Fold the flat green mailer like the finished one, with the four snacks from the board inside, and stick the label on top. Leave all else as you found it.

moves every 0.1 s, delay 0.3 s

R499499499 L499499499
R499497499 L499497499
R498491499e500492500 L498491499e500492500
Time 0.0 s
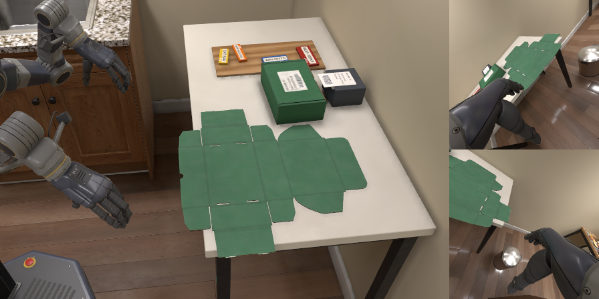C546 R437694394500600500597500477096t515488623i521606624m504606625r487607622l472604602e368693434 L416696507500600500403500523096t515512623i521394624m504394625r487393622l472396602e364708546

R498484499e499484500 L498483499e499485499
R498478499e500478500 L498477499e500479500
R498474499e502476499 L498474499e504476500
R499474500e502477499 L499474499e504477500
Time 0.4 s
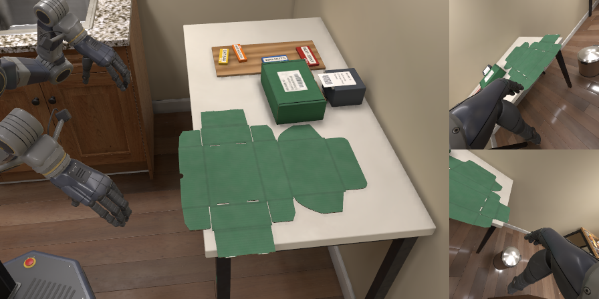C546 R437691394500600500597500477096t515488623i521606624m504606625r487607622l472604602e368692434 L416693507500600500403500523096t515512623i521394624m504394625r487393622l472396602e364706547

R499477500e501478500 L499477499e501479500
R499479499e500479500 L499479499e500480500
R498480499e500480500 L498480499e499480500
R498480499e500480500 L498479499e500481500
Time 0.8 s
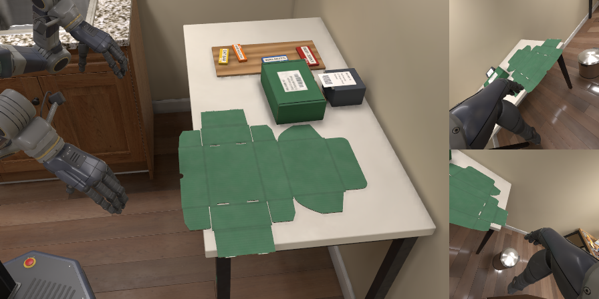C546 R437680394500600500597500477096t515488623i521606624m504606625r487607622l472604602e368681434 L416682507500600500403500523096t515512623i521394624m504394625r487393622l472396602e365696547

R498481499e500481500 L499480499e499480500
R499484499e498483500 L499484499e496484499
R499492499e498490500 L498492500e496492498
hold
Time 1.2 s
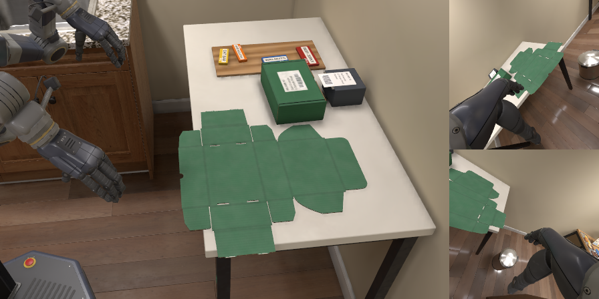C546 R437671394500600500597500477096t515488623i521606624m504606625r487607622l472604602e368672434 L416673507500600500403500523096t515512623i521394624m504394625r487393622l472396602e365687547

L499499499
hold
hold
hold
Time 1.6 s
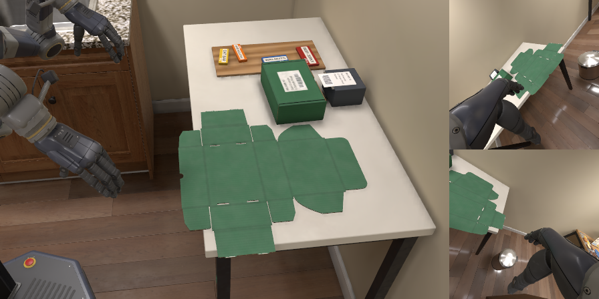C546 R437668394500600500597500477096t515488623i521606624m504606625r487607622l472604602e368668434 L416670507500600500403500523096t515512623i521394624m504394625r487393622l472396602e363683546

B504503504
B512508513
B523516524
B533524533
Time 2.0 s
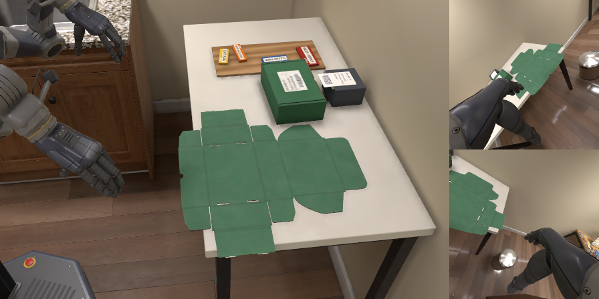C546 R437668394500600500597500478096t515488623i521606624m504606625r487607622l472604602e368667434 L416670507500600500403500523096t515512623i521394624m504394625r487393622l472396602e364683546

B541530541
B545534548
B548536551
B548536551
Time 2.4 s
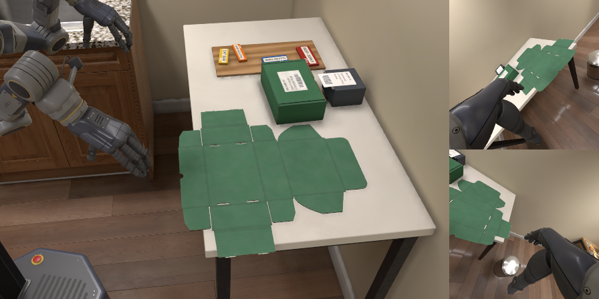C546 R452668409500600500599500485096t515488623i521606624m504606625r487607622l472604602e378667442 L422670520500600500401500515096t515512623i521394624m504394625r487393622l472396602e367683554

B546535549
B542531545
B536526538
B527520528
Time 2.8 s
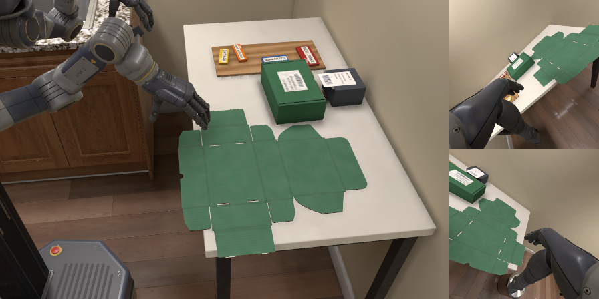C546 R479668444500600500600500501096t515488623i521606624m504606625r487607622l472604602e400667463 L432670549500600500400500499096t515512623i521394624m504394625r487393622l472396602e371683572

B517512518
B507504507
hold
hold
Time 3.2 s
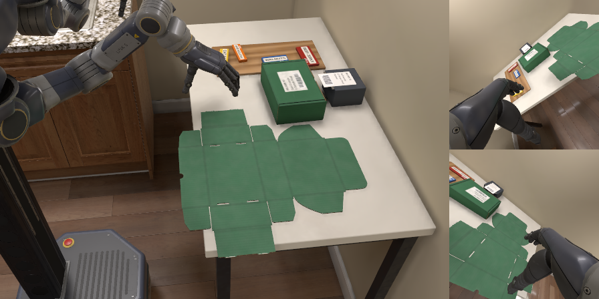C546 R494668470499600499599501512096t515488623i521606624m504606625r487607622l472604602e414667482 L437671569500600499401500488096t515512623i521394624m504394625r487393622l472396602e373682587

hold
hold
hold
hold
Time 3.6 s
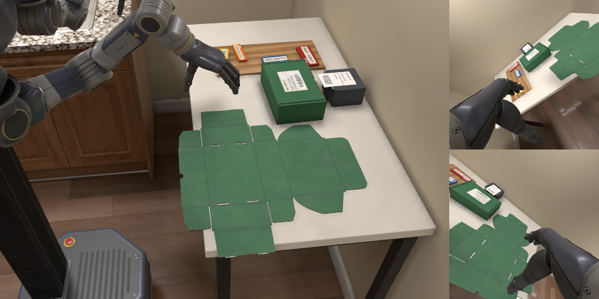C546 R493668469500600500599500512096t515488623i521606624m504606625r487607622l472604602e416667484 L435669568500600500401500488096t515512623i521394624m504394625r487393622l472396602e373682588

hold
hold
hold
hold
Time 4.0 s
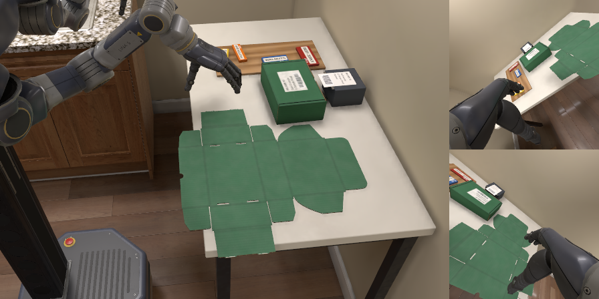C546 R495668471500600499599500512096t515488623i521606624m504606625r487607622l472604602e416667484 L436670569500600499401500488096t515512623i521394624m504394625r487393622l472396602e373683588

R502500499
R506499496500500498500e507503496
R511497492499501496500e511507493
R517496488498501495500e516511489
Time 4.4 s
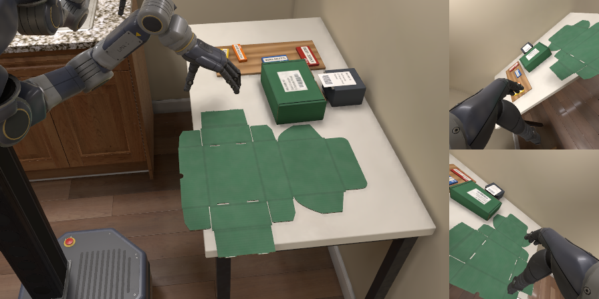C546 R494668470500600500599500512096t515488623i521606624m504606625r487607622l472604602e416667484 L436670569500600500401500488096t515512623i521394624m504394625r487393622l472396602e373682588

R523497485498500494500e521515484
R528499482497500493500e525517479
R530501479496500493500e527519474
R532505476496500493500e528522468
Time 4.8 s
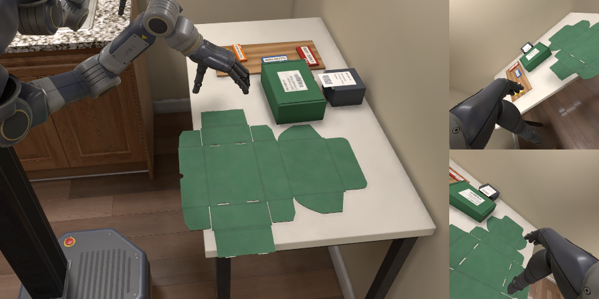C546 R501667467506600497599495511096t515488623i521606624m504606625r487607622l472604602e421670481 L436670569500600500401500488096t515512623i521394624m504394625r487393622l472396602e373682588

R532510473496499494500e527524463
R531516471496499495500e525524458
R529523468497499497500e521524455
R526531465497498500500e516524452
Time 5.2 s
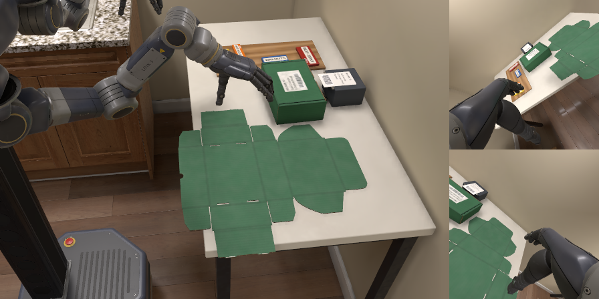C546 R516669457516598491598485512096t515488623i521606624m504606625r487607622l472604602e433678470 L436670569500600500401500488096t515512623i521394624m504394625r487393622l472396602e373683588

R522537464498498502500e512523451
R516543463500499504500e506523451
R511547462501500505500e501522453
R505549463503500506500e496520456
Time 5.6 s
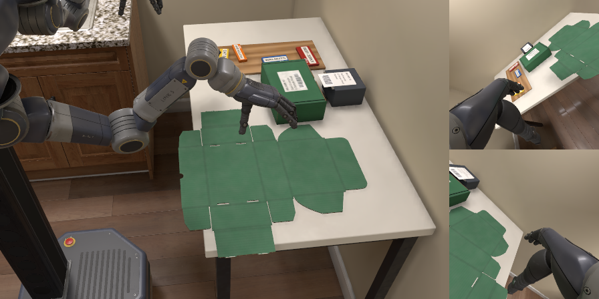C546 R529680443518597486598485516096t515488623i521606624m504606625r487607622l472604602e442689450 L436670569500600500401500488096t515512623i521394624m504394625r487393622l472396602e373683588

R499549465504500507500e493517460
R495546468505501507500e491515465
R493542472505502507500e490513470
R491537477505502506500e490510476
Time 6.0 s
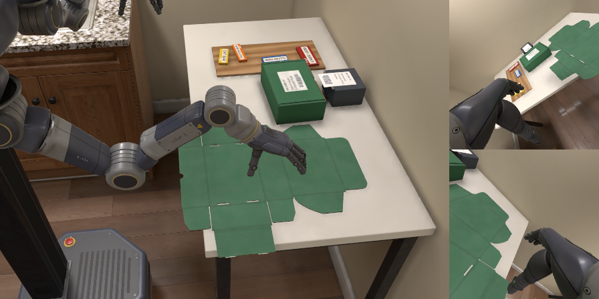C546 R533702427509599488599493516096t515488623i521606624m504606625r487607622l472604602e443699429 L436670569500600500401500488096t515512623i521394624m504394625r487393622l472396602e373683588

R491530482505502505500e490508481
R492522486504501504500e492506486
R494514491503501502500e495504492
R496507496
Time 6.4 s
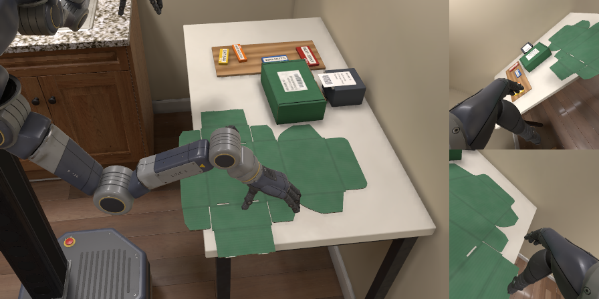C546 R530720416498600496599503513096t515488623i521606624m504606625r487607622l472604602e438705416 L436670569500600500401500488096t515512623i521394624m504394625r487393622l472396602e373683588

hold
R499499499500500500500
hold
hold
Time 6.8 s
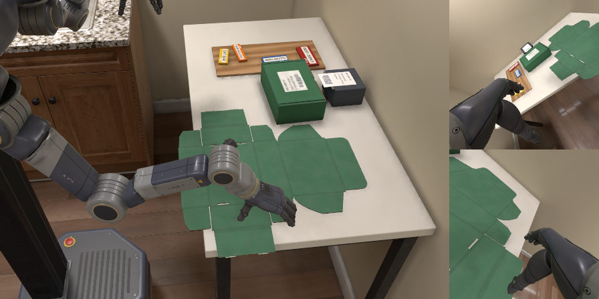C546 R528726413495600499599505512096t515488623i521606624m504606625r487607622l472604602e435707412 L436670569500600500401500488096t515512623i521394624m504394625r487393622l472396602e373683588

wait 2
R498499499
hold
R499499499
hold
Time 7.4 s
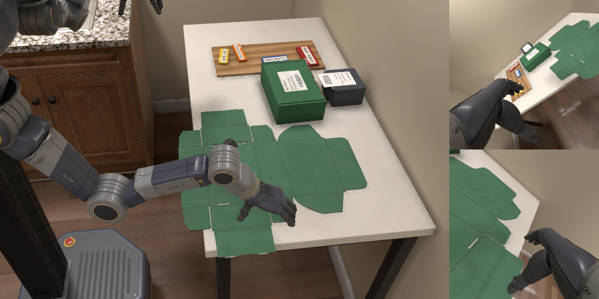C546 R528726413495600499599505512096t515488623i521606624m504606625r487607622l472604602e436707412 L436670569500600500401500488096t515512623i521394624m504394625r487393622l472396602e373683588

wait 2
L499500499
L499503500499499500500
L499506502497498501500
L499510503496497501500
L500514504495496501500e491510494
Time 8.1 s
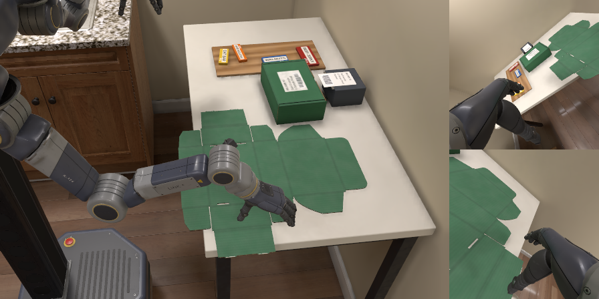C546 R528725413495600499599505512096t515488623i521606624m504606625r487607622l472604602e436707412 L436670569500600500401500488096t515512623i521394624m504394625r487393622l472396602e373683588

L500518504494496502500e488510493
L499521505492495502500e488515490
L499525505491494502500e487519486
L500529505490493502500e486520484
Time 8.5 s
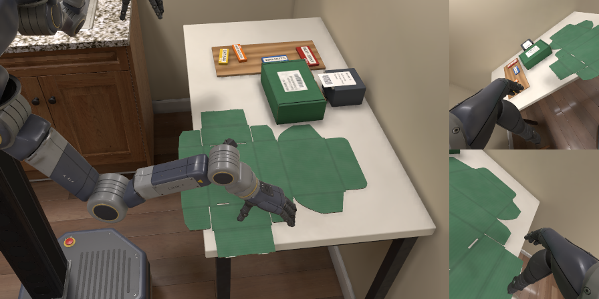C546 R528725413495600499599505512096t515488623i521606624m504606625r487607622l472604602e436707412 L436676570498600492402497483096t515512623i521394624m504394625r487393622l472396602e371686586

L499533504489492502500e485521481
L499537501488491502500e485523477
L500539498488491501500e485524474
L501542496487491501500e487524471
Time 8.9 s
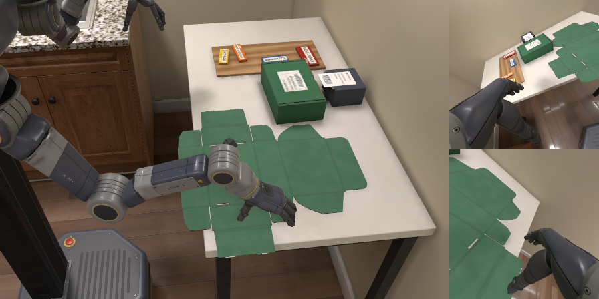C546 R528725413495600499599505512096t515488623i521606624m504606625r487607622l472604602e436707412 L436688572496597477404490474096t515512623i521394624m504394625r487393622l472396602e365694580

L502544492486491501500e489524467
L504544487486491500500e491523464
L507544482486491499500e494523461
L510543477486491499500e499522459
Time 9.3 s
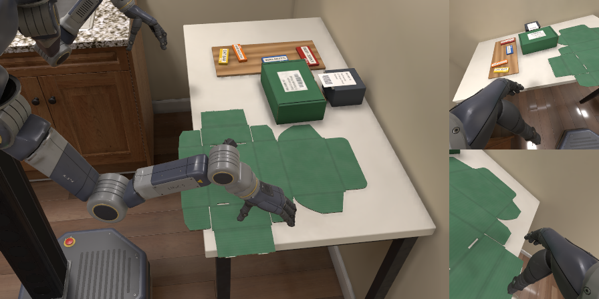C546 R528725413495600499599505512096t515488623i521606624m504606625r487607622l472604602e436707412 L437706571498591458408482464096t515512623i521394624m504394625r487393622l472396602e358705569

L515540473486492498500e503520457
L520535468486493496500e508518456
L526529464487493495500e513516455
L532522462488493494500e518513455
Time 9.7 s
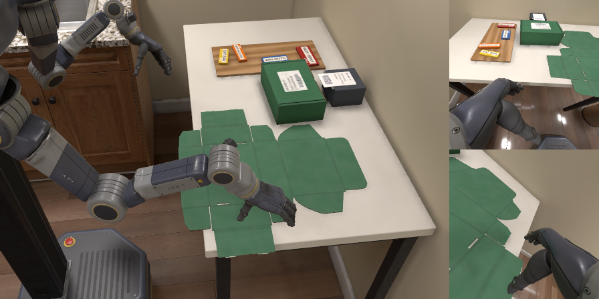C546 R528725413495600499599505512096t515488623i521606624m504606625r487607622l472604602e436707412 L442725561507579439413474457096t515512623i521394624m504394625r487393622l472396602e355715551

L538515461489494493500e523510457
L543508459491495492500e528507459
L547501457493497492500e533503462
L549494457496501493500e537500468
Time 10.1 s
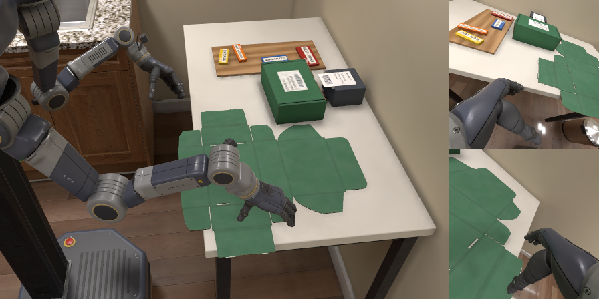C546 R528725413495600499599505512096t515488623i521606624m504606625r487607622l472604602e436707412 L456737545520564425416472454096t515512623i521394624m504394625r487393622l472396602e361722531

L553495449498507493500r502484498l503494497e540498472
L557496450502512493500r500487497l510488495e545496476
L508504499500500501500r498488497l520479493e500500500 B500500500
L499505508499499500500r499494498l535465491e491501505
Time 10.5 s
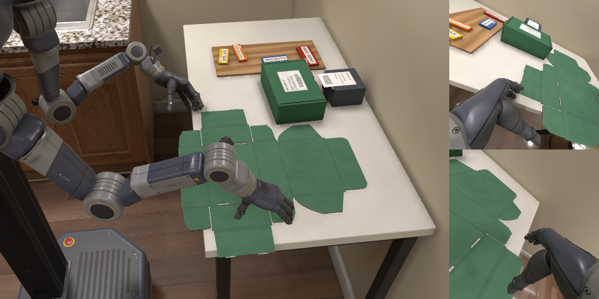C546 R526724414496600499599504512096t515488623i521606624m504606625r487607622l472604602e436707412 L471737531529557423417474450096t515512623i521394624m504394625r489401623l458414609e373724516

L504505502r498498500l532471489
Lr496498500l533469485
Lr496499500l533467483
Lt500499500i500501500m499501500r493501501l534469484
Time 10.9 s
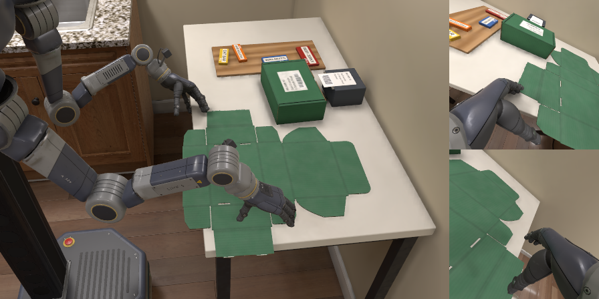C546 R527725413495600500599505512096t515488623i521606624m504606625r487607622l472604602e436706412 L475737528529561427422470444096t515512623i521394624m505393625r493392621l451419609e376724515

L506500497t500491501i500509501m499510500r495512501l525483496
L502495497t500491502i500505501m499503500r495510501l523483497
R503502501 L499486498499506495500t500480503i500507503m499506501r496511501l522486498
L497473499t501467500i500514503m500508501r498506501l521489498
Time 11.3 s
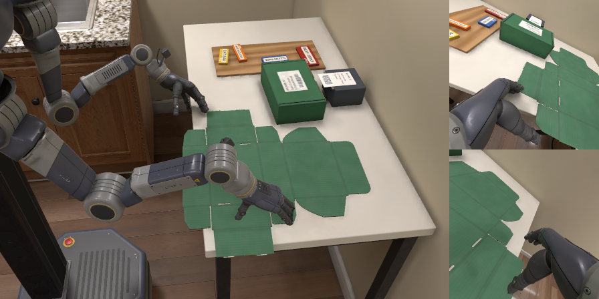C546 R526725413496600499599504512096t515488623i521606624m504606625r487607622l472604602e436707412 L475736528529560426422470445096t515511623i521396625m505394625r492389620l450415607e376724515

L498465498t502461496i499519502m500512500
L497468499i499515501r500503500l507498499
L497472500t499521499i500496497m500503499r500506500l502503501
L497479500t498534502i501487498m500496500r500501500l501501500
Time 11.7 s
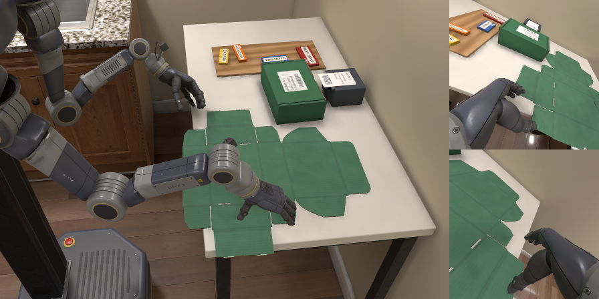C546 R528725414495600499599505512096t515488623i521606624m504606625r487607622l472604602e436707412 L474729528529559424420472448061t516483626i521410628m504404626r487403622l469405607e376724515

L498487500i501488498
Ll500498500
hold
hold
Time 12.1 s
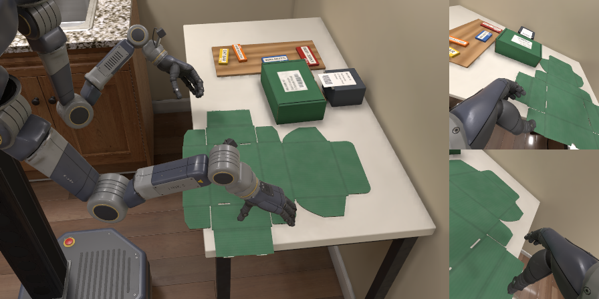C546 R528725414495600499599505512096t515488623i521606624m504606625r487607622l472604602e435707412 L474718527528559424418473449070t515493625i521409626m504407625r487406622l472406607e386722510

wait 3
L497499500
hold
hold
L499500500
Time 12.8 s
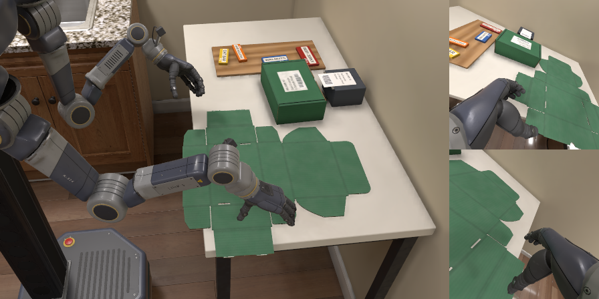C546 R528725414495600499599505512096t515488623i521606624m504606625r487607622l472604602e435707412 L474718527528559424418474450080t515500625i521406626m504406626r487405622l472404607e388722509

hold
L502501498500501500500
L507503495501503500500
L513504491503505500500
L518505488504506500500e515496498
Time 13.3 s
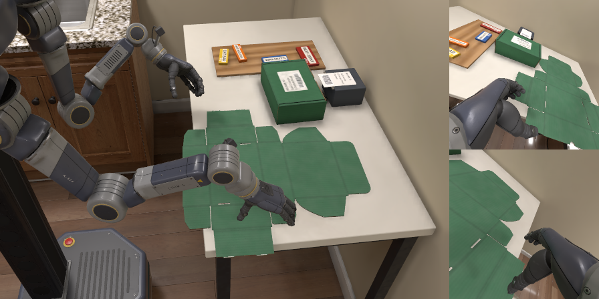C546 R528725414495600499599505512096t515488623i521606624m504606625r487607622l472604602e435707412 L473718527528559424418473450080t515500625i521406626m504406626r487405622l472404607e387722509

L523506485505507500500e516496500
L526506484507509500500e519495501
L529505483510510499500e522494503
L531505484512511499500e524493504
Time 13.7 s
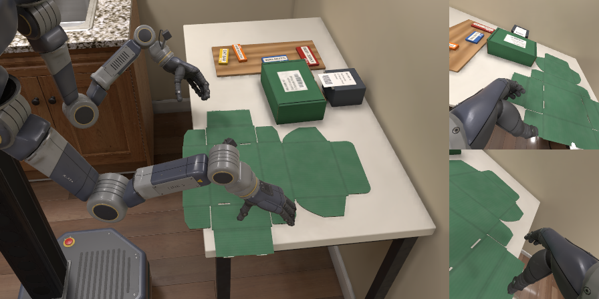C546 R528725414495600499599505512096t515488623i521606624m504606625r487607622l472604602e435707412 L479720524522561424414475455080t515500625i521406626m504406626r487405622l472404607e392721508

L532505486515512499500e526491507
L532504490518512499500e526490510
L530503495519511499500e525489512
L528503500521511498500e524489513
